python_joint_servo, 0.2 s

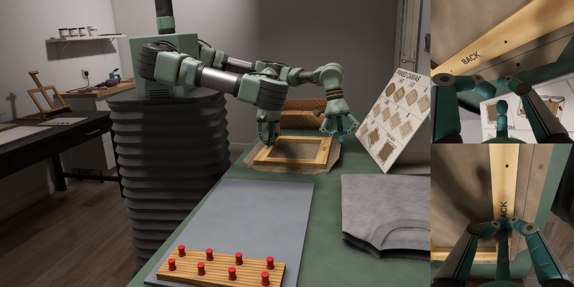R joints 72 8 -91 109 -145 113 104, 372 42 32, 1 1 -100, -76 65 0, 0, tips 0 -4 145, 6 4 145, -3 5 145. L joints 69 11 -69 62 -137 92 98, 630 10 43, 12 -28 -95, 20 95 -26, 11, tips 0 -2 145, 17 -10 108, -17 -10 108. Torso joints 374. Base. Camera 439 -1264 441, -20 93 -29, 98 19 -8
right.servo_j([1.265, 0.139, -1.586, 1.896, -2.531, 1.964, 1.821])
right.gripper.move(0.000)
right.move_thumb(0.000, -0.004, 0.145)
right.move_index(0.006, 0.004, 0.145)
right.move_middle(-0.003, 0.005, 0.145)
left.servo_j([1.213, 0.193, -1.206, 1.082, -2.391, 1.614, 1.707])
left.gripper.move(0.011)
left.move_thumb(0.000, -0.002, 0.145)
left.move_index(0.017, -0.010, 0.108)
left.move_middle(-0.017, -0.010, 0.108)
torso.move(0.374)
base.move(0.000, 0.000, 0.000)

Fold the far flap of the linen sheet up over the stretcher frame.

right.servo_j([1.242, 0.142, -1.604, 1.877, -2.543, 1.946, 1.816])
right.gripper.move(0.057)
right.move_thumb(0.000, 0.030, 0.117)
right.move_index(-0.034, -0.019, 0.102)
right.move_middle(0.036, -0.021, 0.100)
left.servo_j([1.213, 0.224, -1.213, 1.160, -2.392, 1.653, 1.738])
left.move_thumb(0.000, 0.003, 0.148)
left.move_index(0.017, -0.009, 0.108)
